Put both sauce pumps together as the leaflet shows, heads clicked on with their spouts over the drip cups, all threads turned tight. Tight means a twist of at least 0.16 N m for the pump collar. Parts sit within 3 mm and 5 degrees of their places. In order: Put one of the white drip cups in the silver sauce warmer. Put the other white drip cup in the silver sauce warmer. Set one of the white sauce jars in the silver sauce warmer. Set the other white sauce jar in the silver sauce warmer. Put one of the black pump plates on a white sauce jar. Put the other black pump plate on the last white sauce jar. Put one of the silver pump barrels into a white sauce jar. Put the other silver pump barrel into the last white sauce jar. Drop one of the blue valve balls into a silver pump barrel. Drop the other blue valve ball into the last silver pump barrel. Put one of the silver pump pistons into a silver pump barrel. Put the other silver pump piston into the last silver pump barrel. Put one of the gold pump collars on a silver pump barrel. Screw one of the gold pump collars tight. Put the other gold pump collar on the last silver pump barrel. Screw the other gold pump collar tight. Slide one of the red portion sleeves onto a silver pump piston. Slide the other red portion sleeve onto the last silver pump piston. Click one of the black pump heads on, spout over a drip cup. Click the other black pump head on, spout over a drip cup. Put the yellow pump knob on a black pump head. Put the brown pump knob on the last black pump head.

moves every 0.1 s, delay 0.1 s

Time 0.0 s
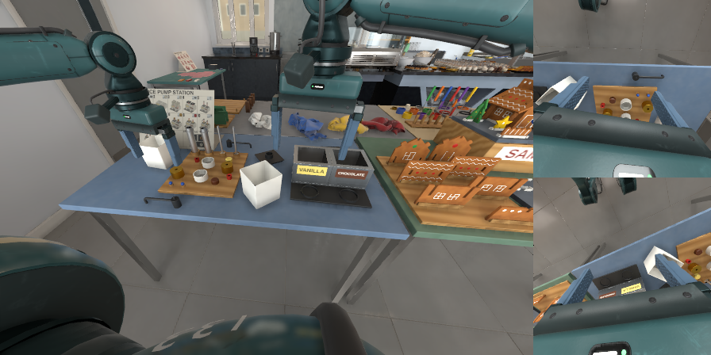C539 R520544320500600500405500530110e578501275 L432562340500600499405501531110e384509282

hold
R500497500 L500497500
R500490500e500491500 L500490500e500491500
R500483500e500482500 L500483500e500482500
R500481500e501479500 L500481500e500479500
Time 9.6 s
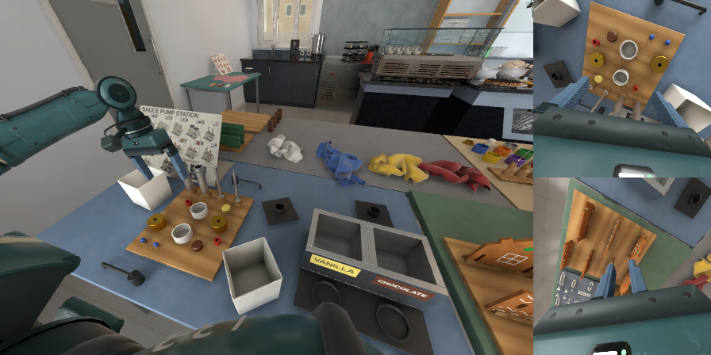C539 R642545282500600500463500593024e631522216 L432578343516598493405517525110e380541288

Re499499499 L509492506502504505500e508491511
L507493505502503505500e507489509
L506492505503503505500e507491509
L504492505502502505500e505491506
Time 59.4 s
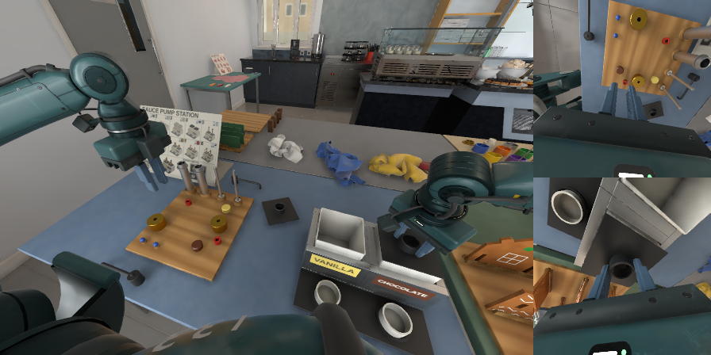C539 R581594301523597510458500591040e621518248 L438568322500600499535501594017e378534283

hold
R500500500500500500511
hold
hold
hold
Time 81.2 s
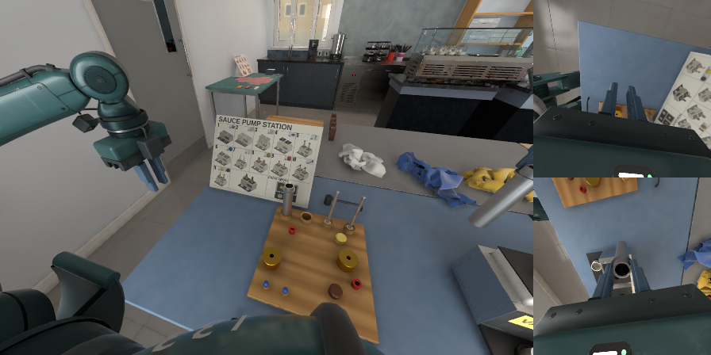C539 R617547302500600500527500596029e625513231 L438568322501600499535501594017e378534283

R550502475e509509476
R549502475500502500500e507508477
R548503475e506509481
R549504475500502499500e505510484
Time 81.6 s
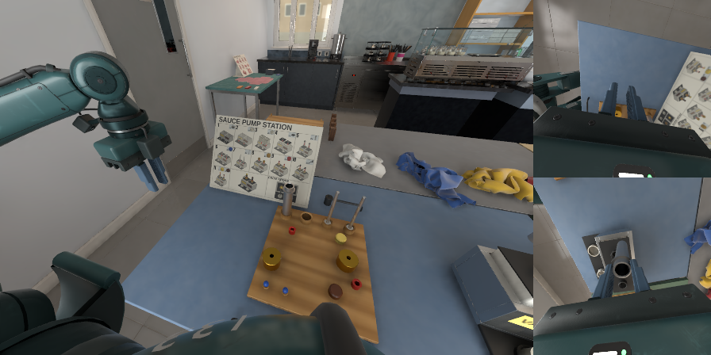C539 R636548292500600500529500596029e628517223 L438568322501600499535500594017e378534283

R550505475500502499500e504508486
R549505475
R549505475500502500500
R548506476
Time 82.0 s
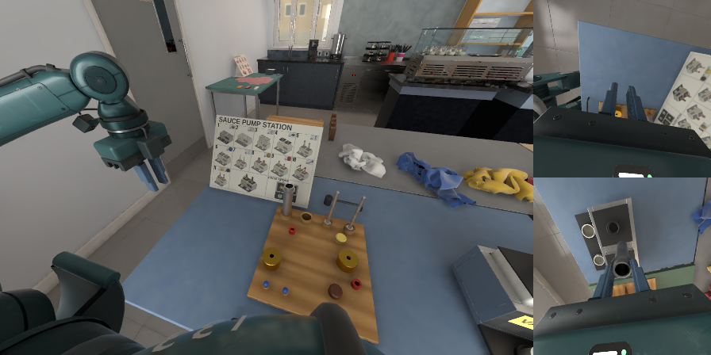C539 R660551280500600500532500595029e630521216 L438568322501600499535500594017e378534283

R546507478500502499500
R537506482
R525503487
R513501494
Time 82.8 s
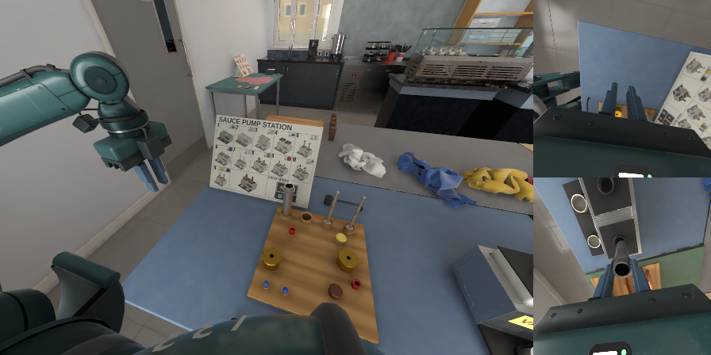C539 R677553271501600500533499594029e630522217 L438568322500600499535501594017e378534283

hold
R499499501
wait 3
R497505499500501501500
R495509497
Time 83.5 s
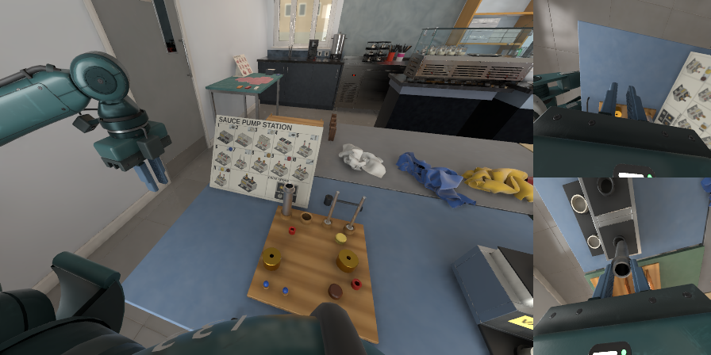C539 R676553271501600500533499594029e631523216 L438568322500600499535501594017e378534283

R497510497500500501500
R499507498
R500506500
R500506500
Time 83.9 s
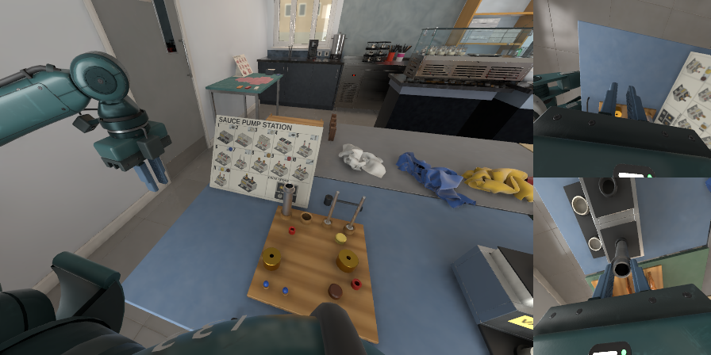C539 R675557270500600500533500594029e631525214 L438568322500600499535501594017e378534283

R500507500
R500507500
R500504500
hold
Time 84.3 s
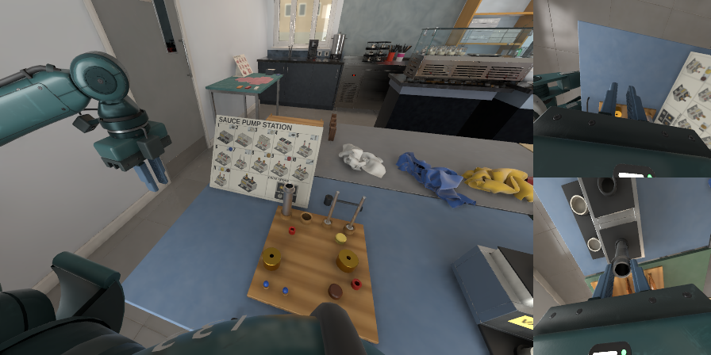C539 R675560270499600500534500594029e631526213 L438568322500600499535501594017e378534283

hold
R500509500
R500521500
R500531500
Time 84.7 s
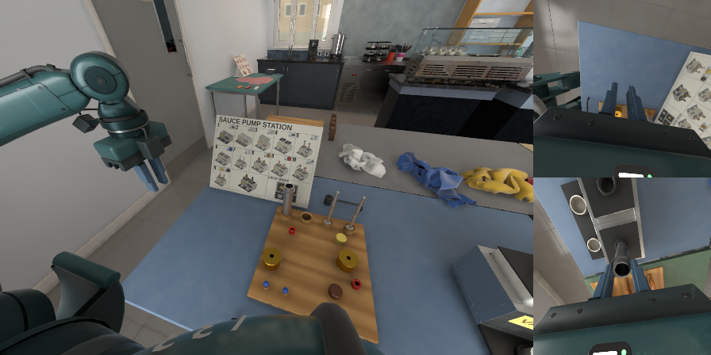C539 R675562270500600500533500594029e632526213 L438568322501600499535500594017e378534283

R500534500
R500536500
R500536500
R500534500e500504496
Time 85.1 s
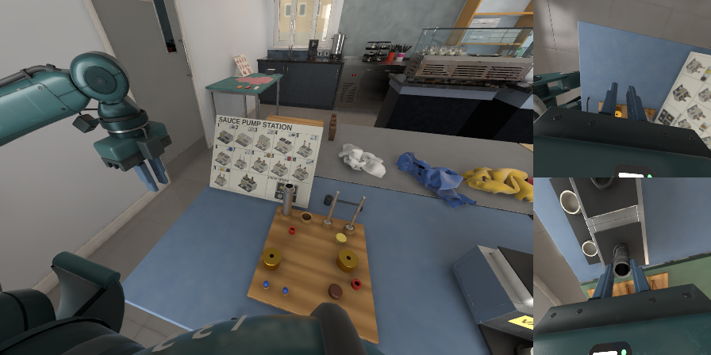C539 R675576270500600500534500594029e632531210 L438568322500600499535501594017e378534283

R500529500e501503499
R500519500500500500500
R500512499
R500505500
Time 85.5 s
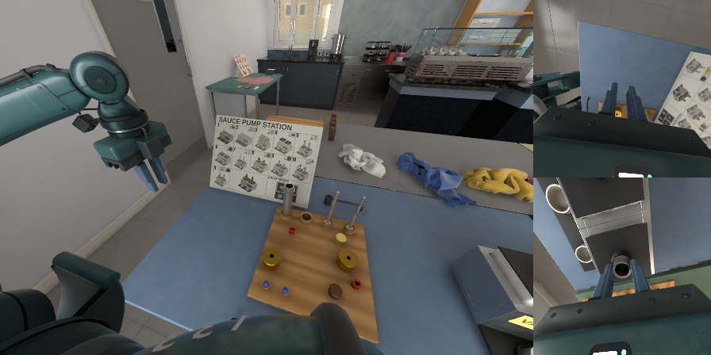C539 R675589270499600500534500594029e632534209 L438568322500600499535500594017e378534283

hold
hold
R500501500500500500511
hold
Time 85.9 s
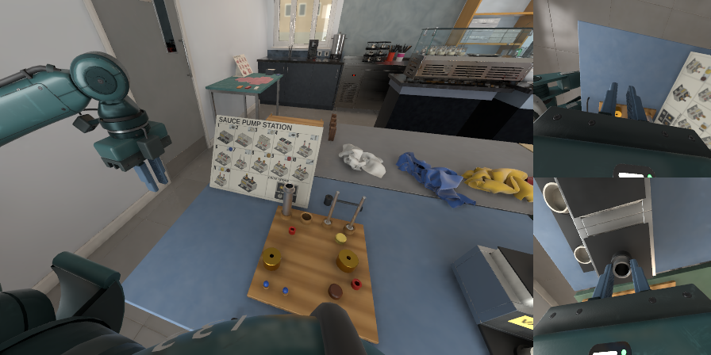C539 R675590270499600500534500594029e633534209 L438568322500600499535500594017e378534283

R500500500
hold
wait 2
R500490500
R496480502
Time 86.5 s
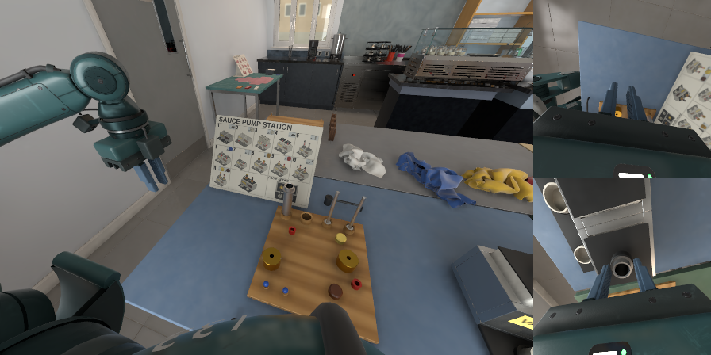C539 R675590270499600500534500594040e632533209 L438568322500600499535501594017e378534283

R481478509
R464482517
R455486521
R453488523
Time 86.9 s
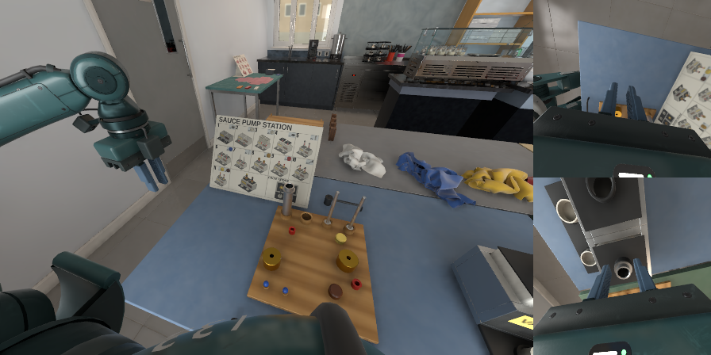C539 R665581275500600500534500594040e632532209 L438568322500600499535501594017e378534283

R452491523
R452493523500500501506e499490512
R452495524
R452496524500500500500
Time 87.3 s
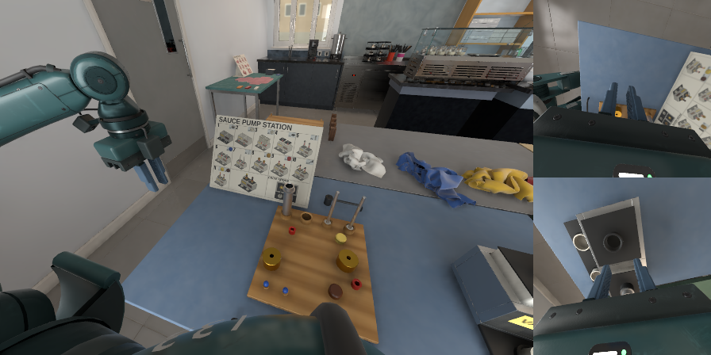C539 R644577286500600500534500594046e632529213 L438568322500600499535501594017e378534283

R451500523
R451502523
R451503524e495489526
R452503524e493488529
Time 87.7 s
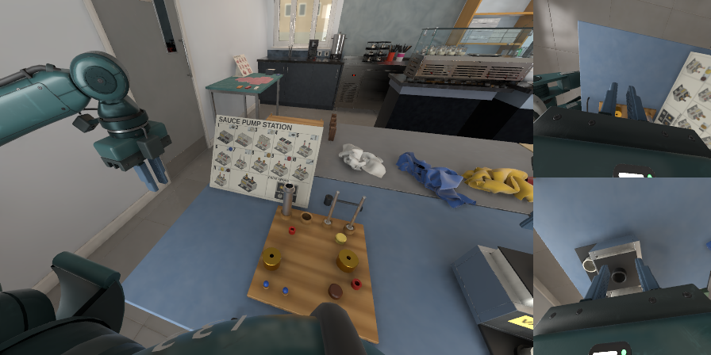C539 R626577294500600500534500594046e631526220 L438568322500600499535501594017e378534283

R452503523e491489531
R451504523e489490533
R452503523e487491534
R452503523e484492536
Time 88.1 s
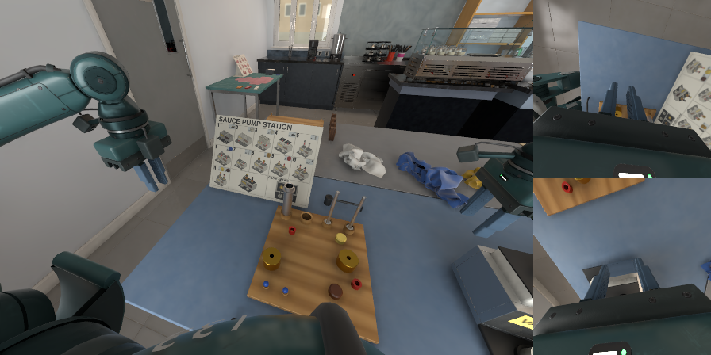C539 R605578305500600500534500594046e627521234 L438568322500600499535501594017e378534283

R451503524e481492537
R451503524e479493537
R451504523500500501500e476495537
R452504523e474497536
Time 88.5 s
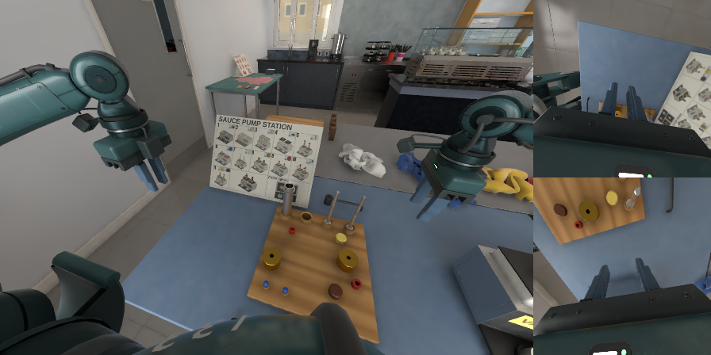C539 R584580315500600500534500594046e619518250 L438568322500600499535500594017e378534283

R452503524e471498535
R452503523e468498534
R451503523
R451503523
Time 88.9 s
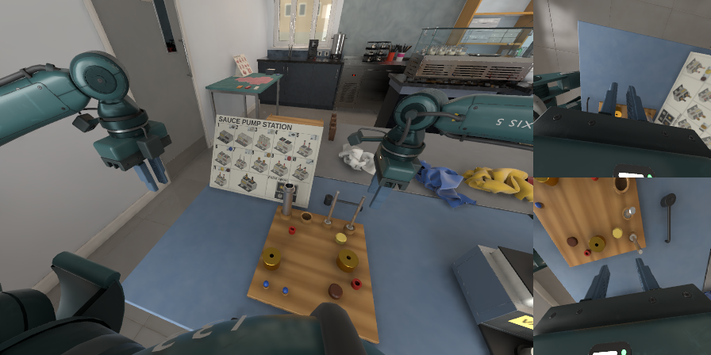C539 R561581326500600499534501594046e602516269 L438568322500600499535501594017e378534283

R452503523
R452504523
R451504523
R452503523
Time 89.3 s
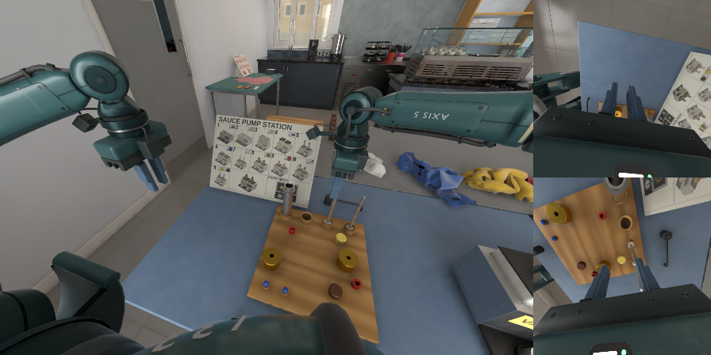C539 R543582335500600499534501594046e589518278 L438568322500600499535500594017e378534283

R453503523
R455503522
R464502517
R476502512
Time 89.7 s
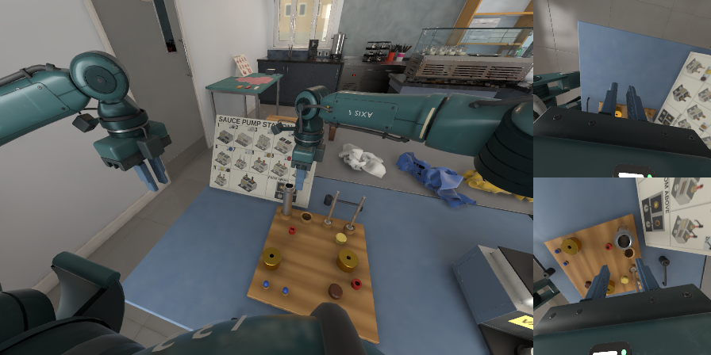C539 R522584345500600499534501594046e568523287 L438568322500600499535501594017e378534283

R489501507
hold
hold
hold
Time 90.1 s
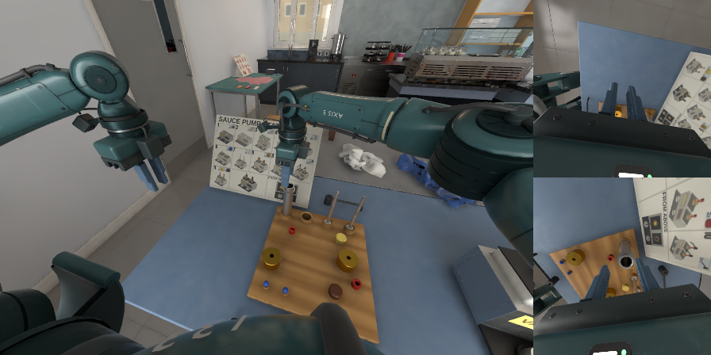C539 R516584349500600500534500594046e560525288 L438568322500600499535501594017e378534283

hold
hold
R501500500
hold
hold
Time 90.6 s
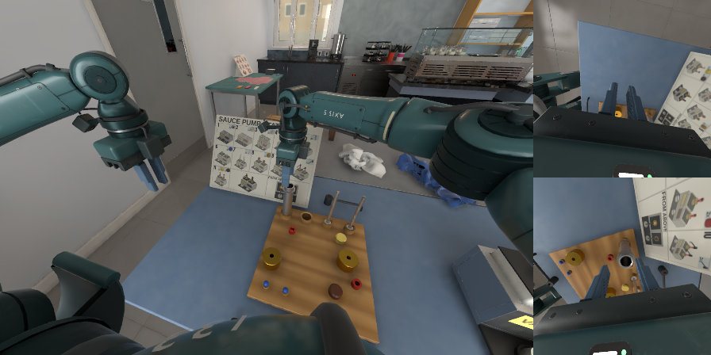C539 R516584349500600500534500594046e560525288 L438568322500600499535501594017e378534283

hold
R503507502
R506514503
R505518503500500499500
R503518502
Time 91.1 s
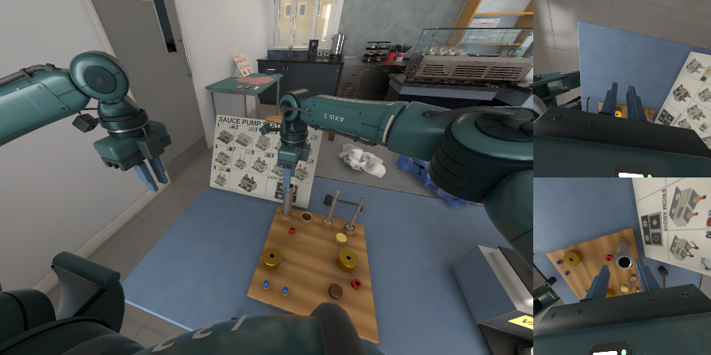C539 R518588349500600500534500594046e560527289 L438568322500600499535501594017e378534283

R501516501
R501512501
R500506500
hold
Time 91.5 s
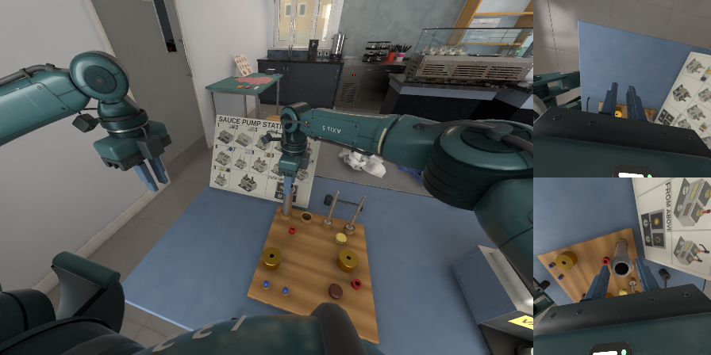C539 R518594350501600500534500594046e560530289 L438568322500600499535501594017e378534283

hold
R500500500500500500460
R500500500500500500460
R500500500500500500460
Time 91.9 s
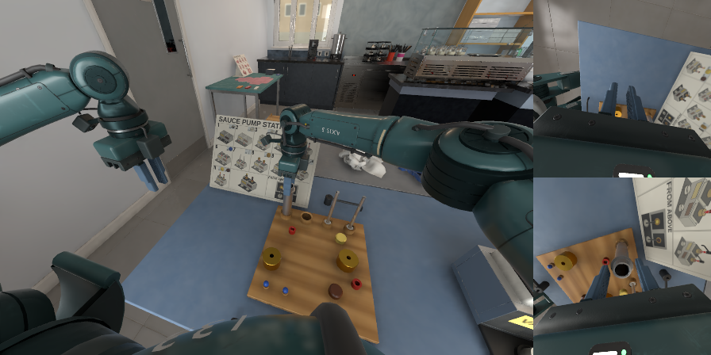C539 R518594350501600500534500594041e560530289 L438568322500600499535500594017e378534283

hold
hold
hold
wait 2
R500488500
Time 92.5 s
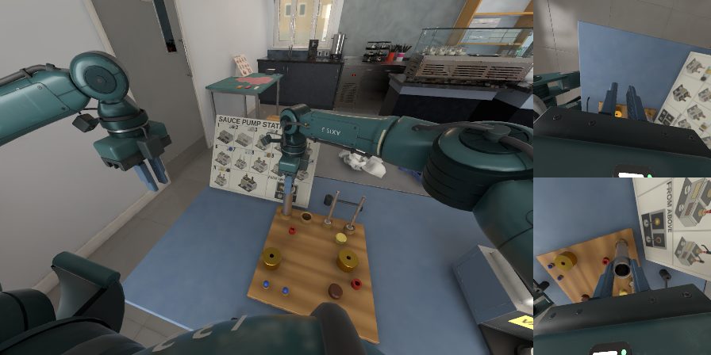C539 R518594350501600500534500594029e560530289 L438568322500600499535501594017e378534283

R502475500
R509462496e509476495
R517455491e520470491
R524451488e526469488
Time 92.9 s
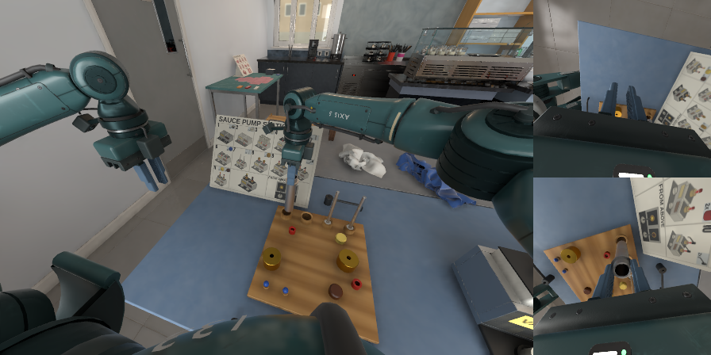C539 R521583348501600500534499594029e562525288 L438568322501600499535501594017e378534283

R527453486
R528453485
R529454484
R533458483
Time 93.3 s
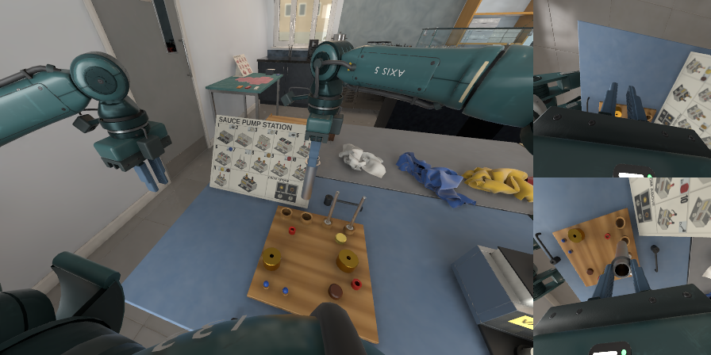C539 R534560341501600500534499594029e576510280 L438568322501600499535501594017e378534283

R537464481
R542471479
R545477477
R547485475e537492471
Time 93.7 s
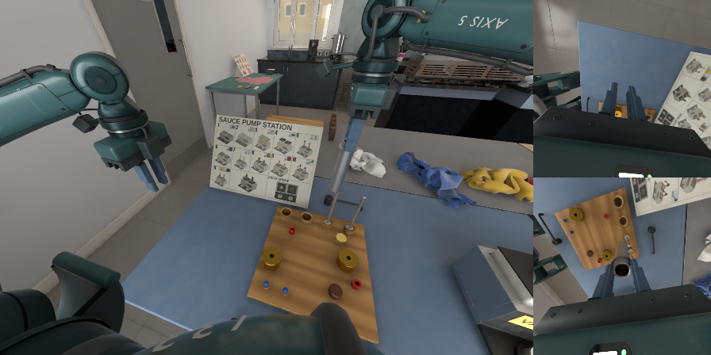C539 R551547332501600500534499594029e591504271 L438568322501600499535501594017e378534283

R549493474
R549499475
R551503475
R550505474
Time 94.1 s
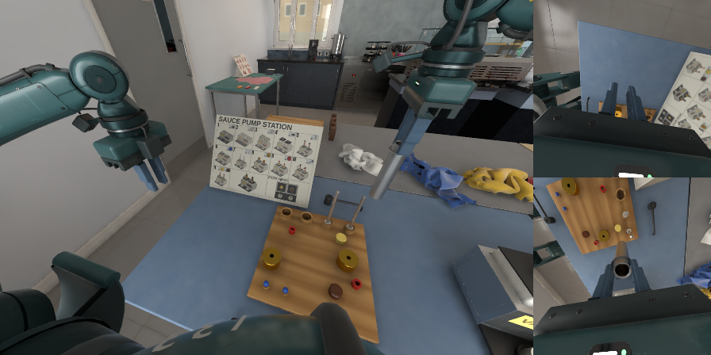C539 R569545323500600500534500594029e603504261 L438567322501600499535501594017e378534283

R550505474500500499500
R550504475e527509466
R550504474e524509465
R549505474e521512466
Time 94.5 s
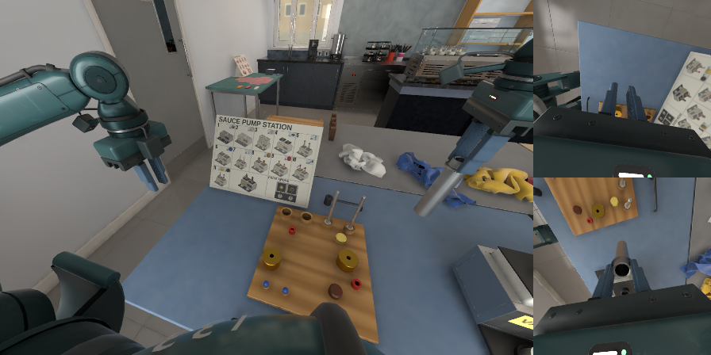C539 R591548311501600500534499594029e617509246 L438568322501600499535500594017e378534283

R549505475e518514467
R550505475e516514468
R550504474
R550504474
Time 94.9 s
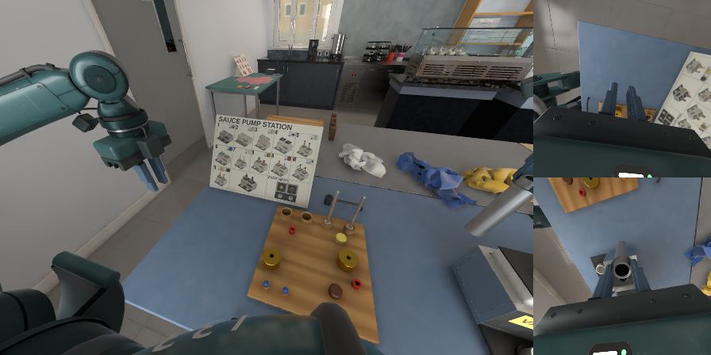C539 R612550300501600500533499594029e626514231 L438568322501600499535500594017e378534283

R549505474
R549505475
R547504476
R537503480
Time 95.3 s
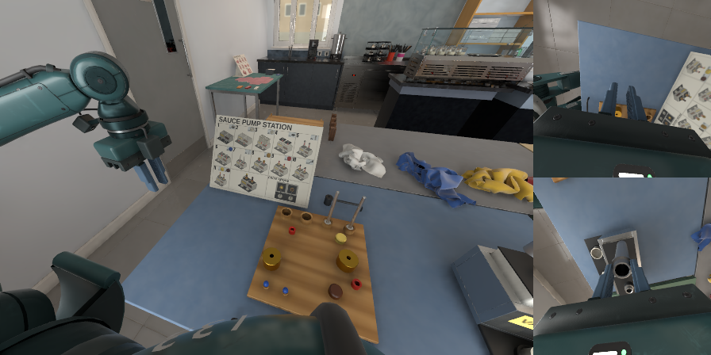C539 R633553289501600500534500594029e630521220 L438568322501600499535500594017e378534283

R526502486
R513501494
hold
hold
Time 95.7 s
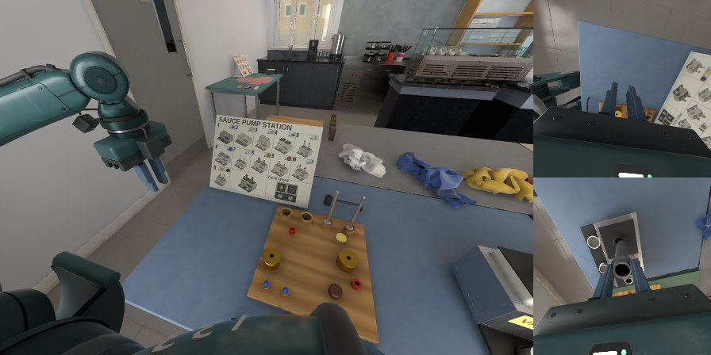C539 R643554284501600500534500594029e631524215 L438568322500600499535501594017e378534283

R499499500
hold
hold
hold
R499499500
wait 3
